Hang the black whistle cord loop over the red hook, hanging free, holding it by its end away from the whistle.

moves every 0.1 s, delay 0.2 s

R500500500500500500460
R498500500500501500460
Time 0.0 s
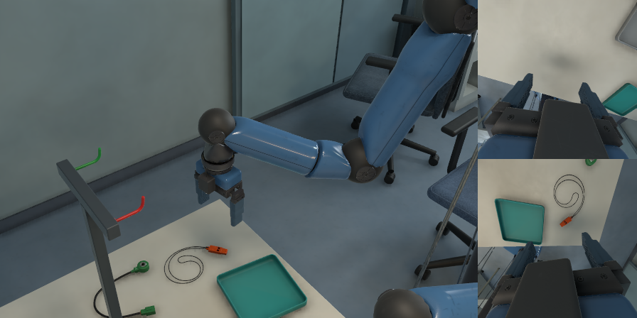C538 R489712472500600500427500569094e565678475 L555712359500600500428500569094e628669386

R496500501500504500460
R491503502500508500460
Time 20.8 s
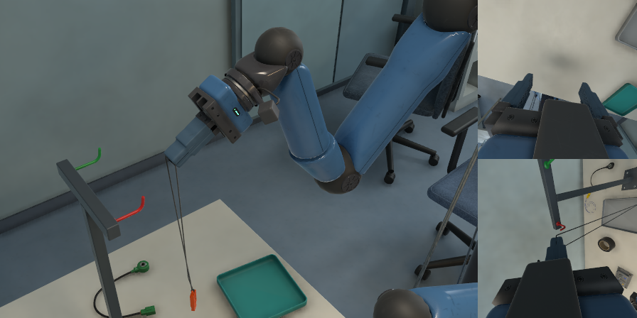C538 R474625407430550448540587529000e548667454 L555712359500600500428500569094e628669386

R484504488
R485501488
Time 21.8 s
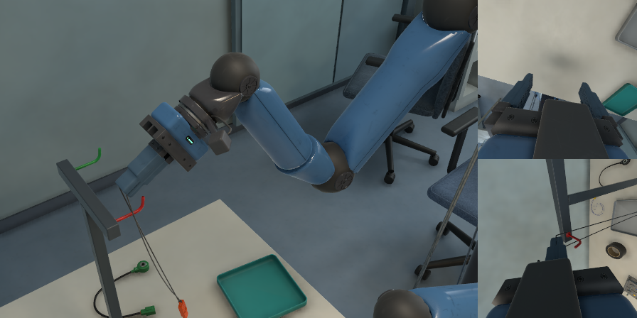C538 R457629397430549448540587529000e543662450 L555712359500600500428500569094e628669386

R497510506
R499515502
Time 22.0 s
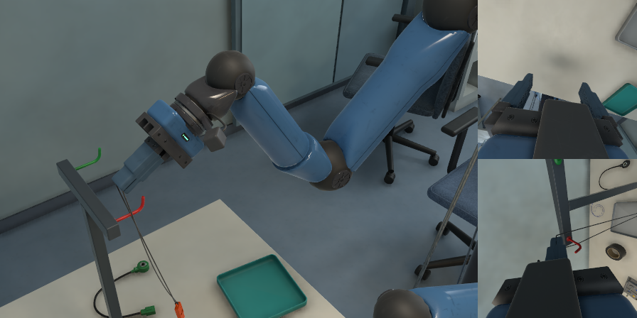C538 R455630400430549448540587529000e543662452 L555712359500600500428500569094e628669386

R500516500
R500516500
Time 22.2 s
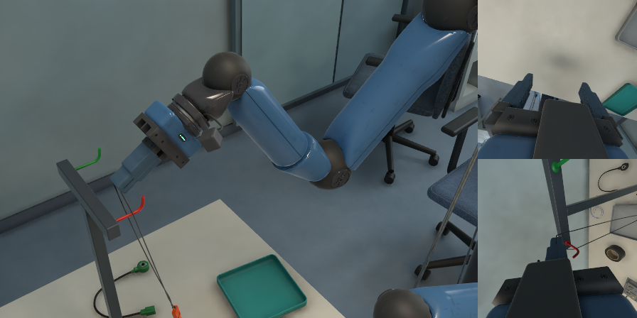C538 R454632401430549448540587529000e543663453 L555712359500600500428500569094e628669386

R500512500
R500507500
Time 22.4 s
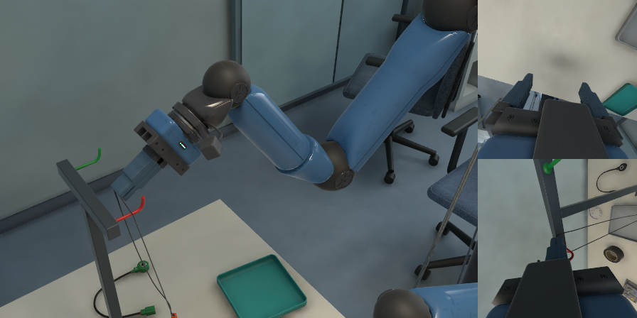C538 R454636401430549448540587529000e545665454 L555712359500600500428500569094e628669386

R501503500
hold
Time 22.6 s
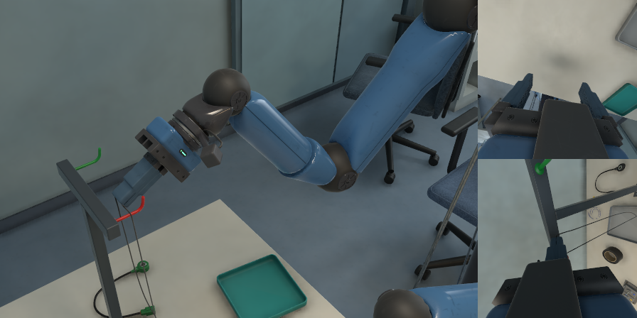C538 R454639401430549448540587529000e547666455 L555712359500600500428500569094e628669386

hold
R500499500
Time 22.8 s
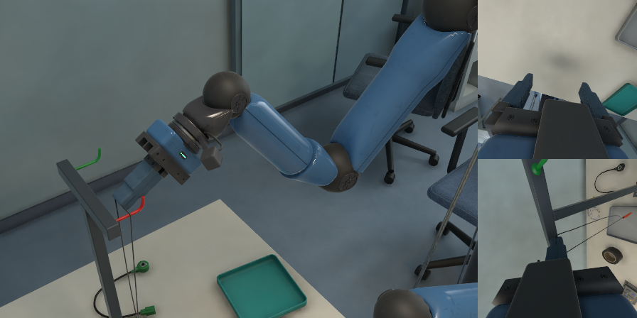C538 R454639401430549448540587529000e547666455 L555712359500600500428500569094e628669386

hold
hold
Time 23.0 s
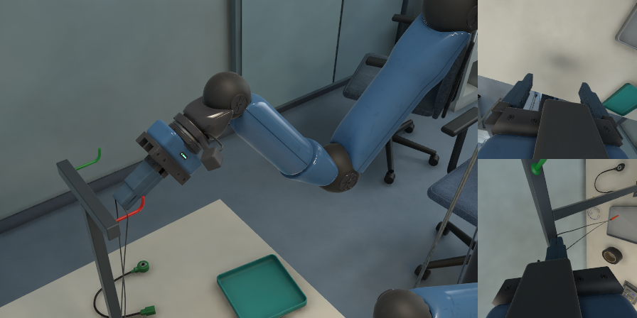C538 R454639401430549448540587529000e547666455 L555712359500600500428500569094e628669386

hold
hold
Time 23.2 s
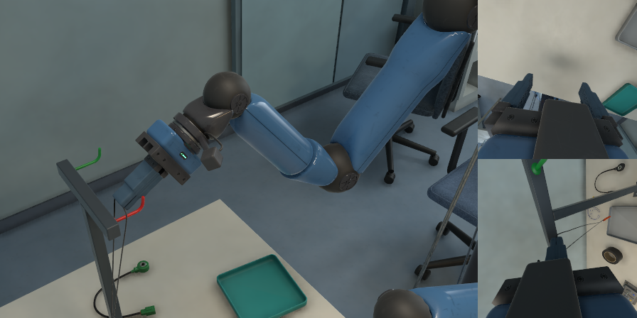C538 R454639401430549448540587529000e547666455 L555712359500600500428500569094e628669386

hold
hold
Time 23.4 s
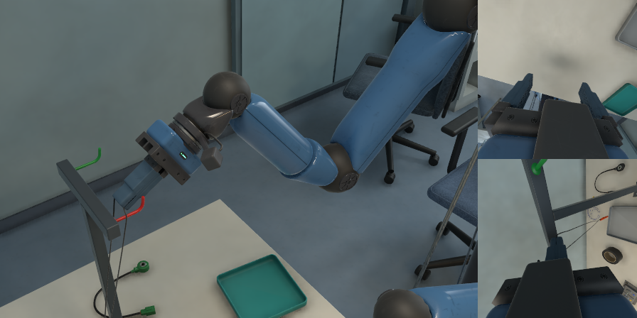C538 R454639401430549448540587529000e547666455 L555712359500600500428500569094e628669386

hold
hold
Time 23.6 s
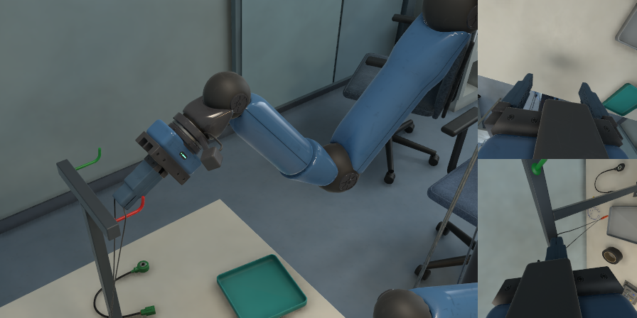C538 R454639401430549448540587529000e547666455 L555712359500600500428500569094e628669386

hold
hold
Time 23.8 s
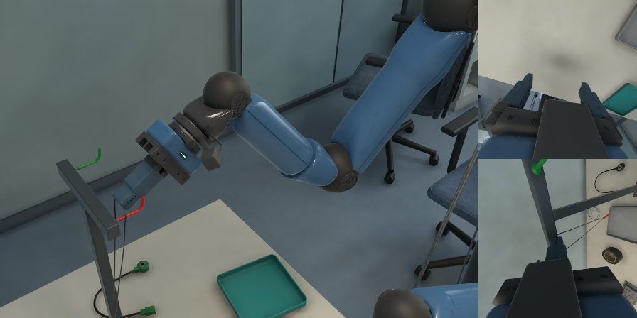C538 R454639401430549448540587529000e547666455 L555712359500600500428500569094e628669386

hold
hold
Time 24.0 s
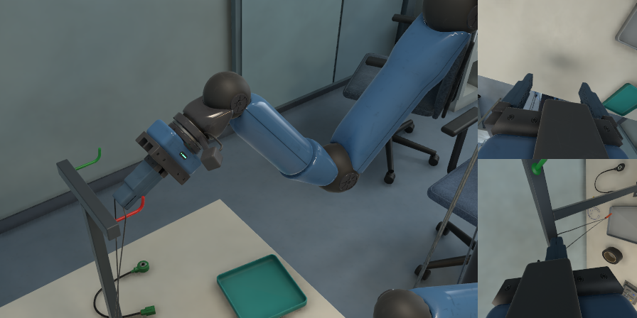C538 R454639401430549448540587529000e547666455 L555712359500600500428500569094e628669386

hold
hold
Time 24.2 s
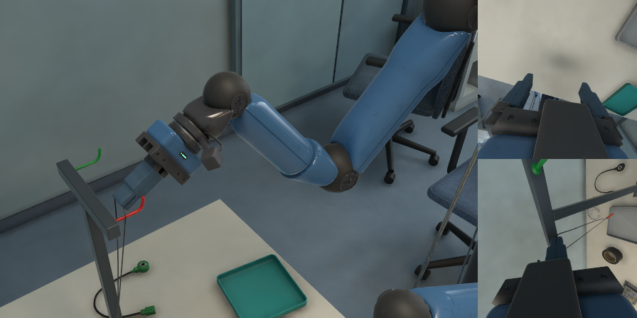C538 R454639401430549448540587529000e547666455 L555712359500600500428500569094e628669386

hold
hold
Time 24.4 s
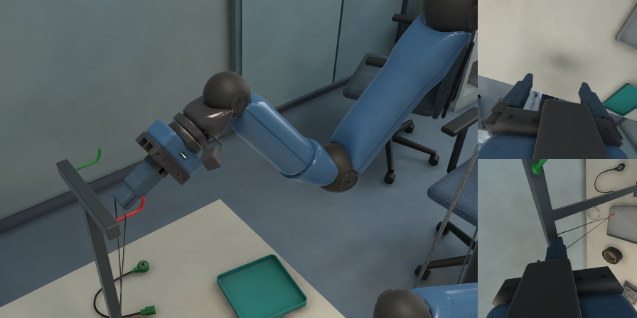C538 R454639401430549448540587529000e547666455 L555712359500600500428500569094e628669386

hold
hold
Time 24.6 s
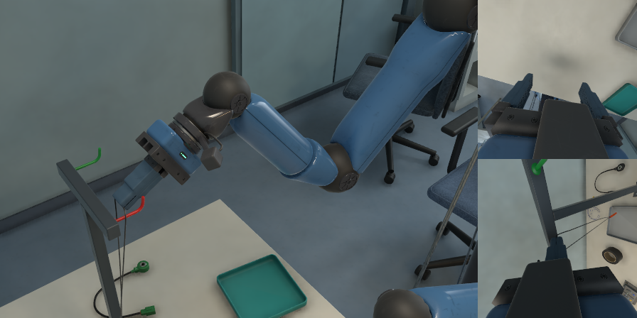C538 R454639401430549448540587529000e547666455 L555712359500600500428500569094e628669386

hold
hold
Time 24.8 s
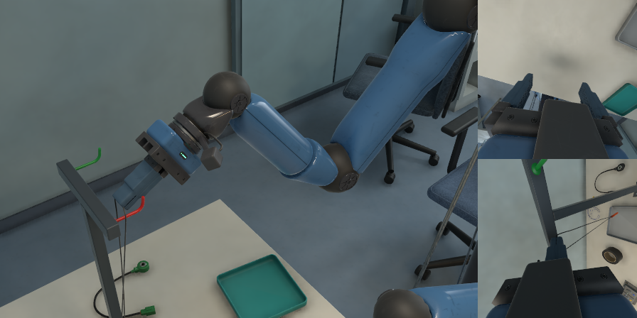C538 R454639401430549448540587529000e547666455 L555712359500600500428500569094e628669386

hold
hold
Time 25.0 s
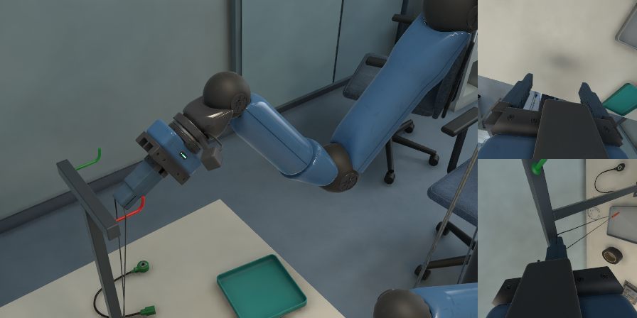C538 R454639401430549448540587529000e547666455 L555712359500600500428500569094e628669386

hold
hold
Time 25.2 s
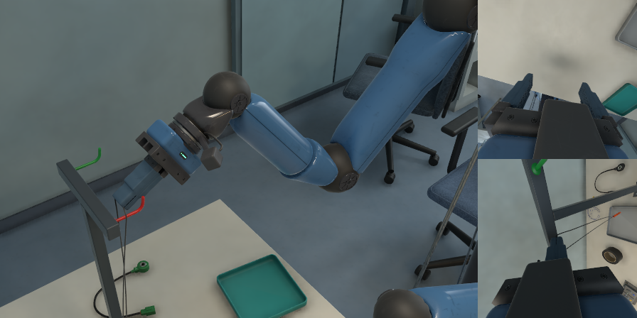C538 R454639401430549448540587529000e547666455 L555712359500600500428500569094e628669386

R500500500500500500526
hold
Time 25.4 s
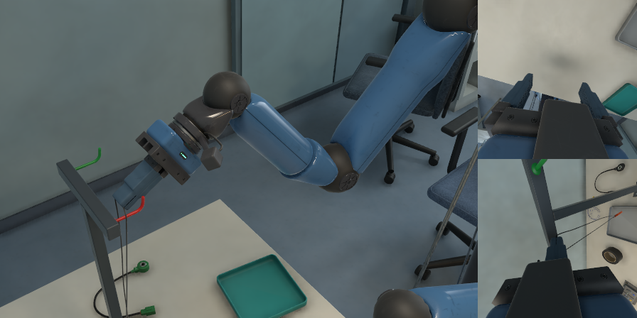C538 R454639401430549448540587529000e547666455 L555712359500600500428500569094e628669386

hold
hold
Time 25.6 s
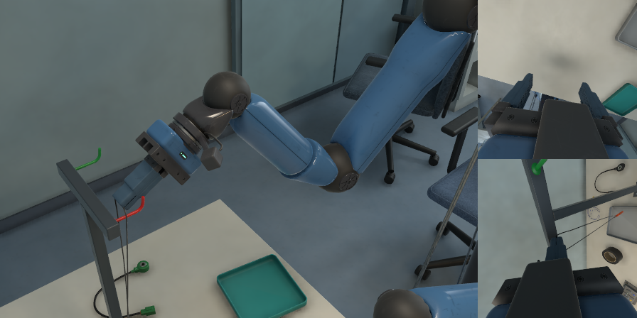C538 R454639401430549448540587529000e547666455 L555712359500600500428500569094e628669386

hold
hold
